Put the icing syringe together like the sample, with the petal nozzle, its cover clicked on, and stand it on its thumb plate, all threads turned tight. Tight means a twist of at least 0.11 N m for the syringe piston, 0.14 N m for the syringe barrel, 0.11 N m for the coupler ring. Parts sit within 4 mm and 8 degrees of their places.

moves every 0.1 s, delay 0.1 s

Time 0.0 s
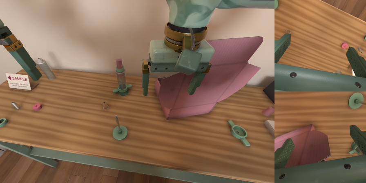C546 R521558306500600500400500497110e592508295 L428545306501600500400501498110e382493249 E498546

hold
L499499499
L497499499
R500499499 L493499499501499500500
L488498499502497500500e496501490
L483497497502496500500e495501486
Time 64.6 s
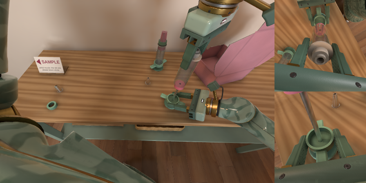C554 R535604317418537544548500588049e615578229 L537556315501600498424499436041e467486314 E529554

hold
L499502500
L499503500
L500503499
L500499499
hold
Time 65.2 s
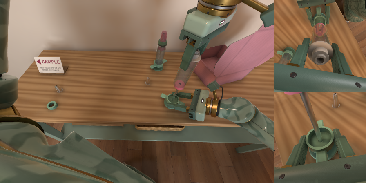C554 R535604317418537544548500588049e615578229 L537556315501600498424500436041e467486314 E529554

hold
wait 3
L500500500
L499500501
hold
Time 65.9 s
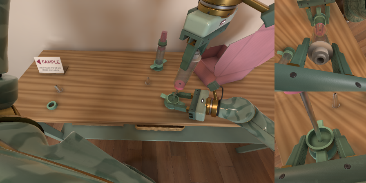C554 R535604317418537544548500588049e614578229 L537556315501600498424499436041e466486315 E529554

L499500499
hold
L499500498
L500500498
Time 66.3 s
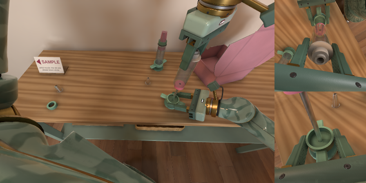C554 R535604317418537544548500588049e614578229 L537556315501600498424500436041e466486314 E529554

hold
L501500500
hold
hold
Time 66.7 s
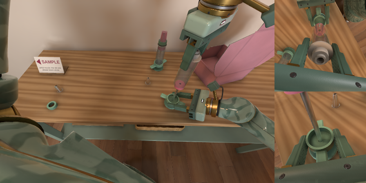C554 R535604317418537544548500588049e615578229 L537556315501600498424499436041e467486314 E529554

L500500501
hold
L499500501
L498500499
hold
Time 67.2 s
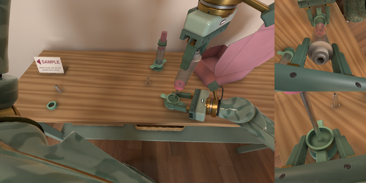C554 R535604317418537544548500588049e614578229 L537556315501600498424500436041e466486315 E529554

hold
L500500499
hold
hold
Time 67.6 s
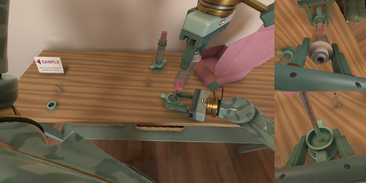C554 R535604317418537544548500588049e615578229 L537556315501600498424500436041e467486314 E529554

hold
L500502500
L500504500
L500499500
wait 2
L499500499
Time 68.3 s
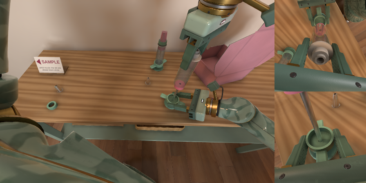C554 R535604317418537544548500588049e614578229 L537556315501600498424499436041e467486314 E529554

hold
hold
L499500500
L499500501
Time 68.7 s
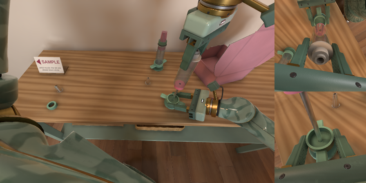C554 R535604317418537544548500588049e614578229 L537556315501600498424500436041e466486315 E529554

hold
L498500499
L498500498
L499500498
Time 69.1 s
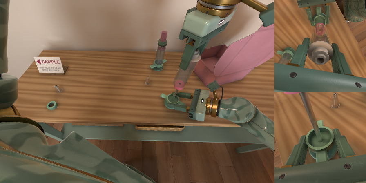C554 R535604317418537544548500588049e614578229 L537556315501600498424500436041e466486315 E529554

L501500498
L502500498
L502500499
L501500500
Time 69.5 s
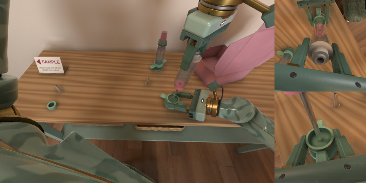C554 R535604317418537544548500588049e615578229 L538556315501600498424499436041e467486314 E529554

L500500501
L500500502
L499500502
L498500501
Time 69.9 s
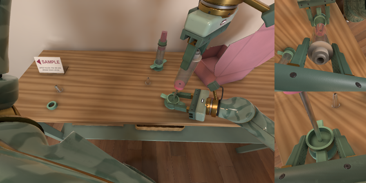C554 R535604317418537544548500588049e614578229 L538556315501600498424499436041e467486315 E529554

L498500499500500500500
hold
L500500499
hold
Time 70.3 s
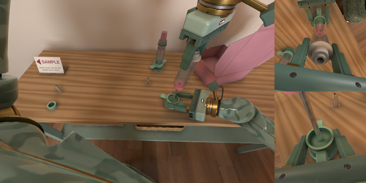C554 R535604317418537544548500588049e614578229 L537556315501600498424500436041e466486315 E529554

hold
L499500499
hold
L499502499
L499504500
L500499500500500500500
hold
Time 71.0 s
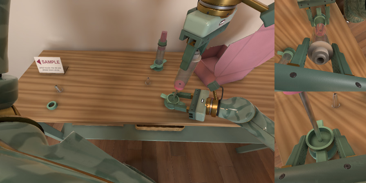C554 R535604317418537544548500588049e615578229 L537556315502600498424500435041e466486315 E529554

hold
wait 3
L499499499
hold
L500499499
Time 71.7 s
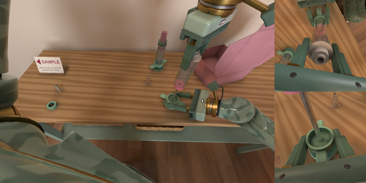C554 R535604317418537544548500588049e614578229 L537556315501600498424500436041e466486315 E529554

L501499499
hold
hold
hold
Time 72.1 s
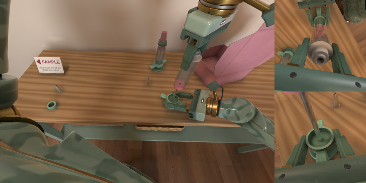C554 R535604317418537544548500588049e615578229 L538556315501600498424500436041e467486314 E529554

L499500499
L499502499
L500504499
L500505499
L500504500
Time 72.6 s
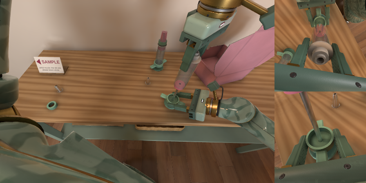C554 R535604317418537544548500588049e614578229 L538558315501600498424500435041e467486315 E529554

hold
hold
hold
L499508499500498500500
L499519499500495499500
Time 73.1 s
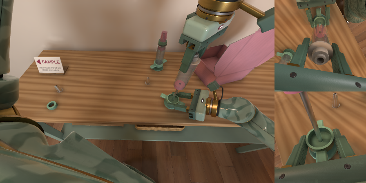C554 R535604317418537544548500588049e615578229 L538559315502600498424500435041e467487315 E529554

L499528500500494499500
L499532500499494499500
L499530499500494499500
L499524499500494499500
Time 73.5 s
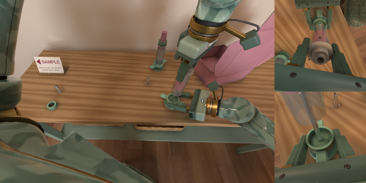C554 R535604317418537544548500588049e614578229 L537572315502600497430500428041e469491318 E529554

L499516499500496500500
L500509500500498500500
L500504500
hold
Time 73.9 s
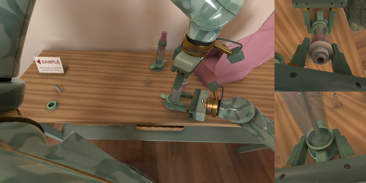C554 R535604317418537544548500588049e614578229 L537578315503600497434500425041e471493319 E529554

hold
hold
L500500499
L500502500
L500503500
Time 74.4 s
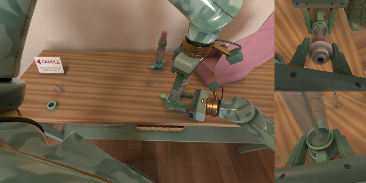C554 R535604317418537544548500588049e614578229 L538579315503600497434500425041e471493319 E529554

L500504500
L500504500
L500504500
L500503499
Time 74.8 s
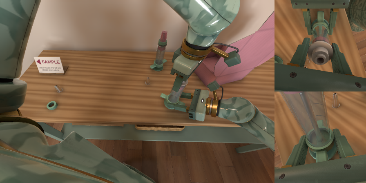C554 R535604317418537544548500588049e614578229 L538581315503600497434500425041e472494320 E529554

L499501499
hold
hold
L500499499501518500500
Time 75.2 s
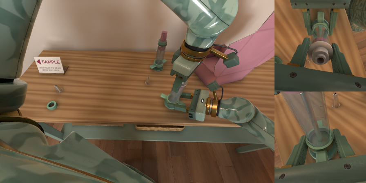C554 R535604317418537544548500588049e615578229 L538581315503600497434500425041e472494320 E529554

L499499498501538499500
L499500498501550499500
L499500499501555499500
L499500498501557499500
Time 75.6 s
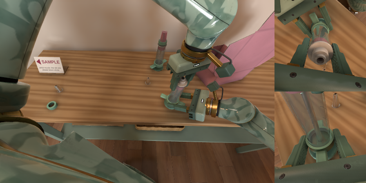C554 R535604316419538544547498588049e615578229 L537581315502600498401502485041e469502326 E529554

L498500498501558499500
L498500499501558499500
L498500499501558499500
L498500500501558499500
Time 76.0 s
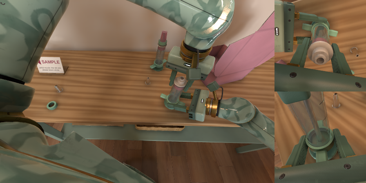C554 R535604316419538544547499588049e615578229 L537581315503600498426503567041e466512332 E529554

L499500500501558499500
L499500500501558499500
L499500500501558499500
L499500501502558499500
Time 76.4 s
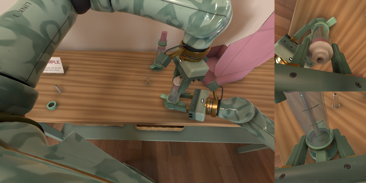C554 R535604317419538544547499588049e615577229 L536581316503600498505502600041e465523335 E529554

L500500501502558499500
L501500501502558499500
L501500501502558499500
L501500501501558499500
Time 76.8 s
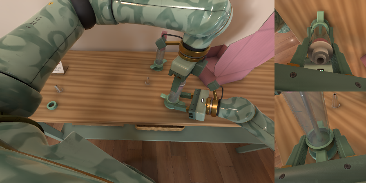C554 R535604317418537544548500588049e615578229 L536582316503600498581499559041e465532336 E529554

L502500501501558499500
L502500500502558499500e505525499
L502500500502558499500
L502499500501558499500
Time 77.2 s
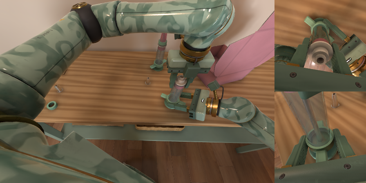C554 R535604317418537544548501588049e614578229 L537582316503600498597497474041e467542336 E529554

L502499499501558498500
L502499499501558498500e507525495
L502499498501558498500e508520495
L502499498501558498500e503508498
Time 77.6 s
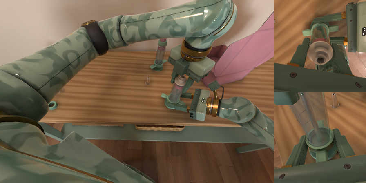C554 R535604317419537544548501588049e615578229 L537582316502600497541497409041e470551334 E529554

L502499498501558498500e501502499
L501499497501558498500e501502499
L501499497501555498500
L501499497501544498500
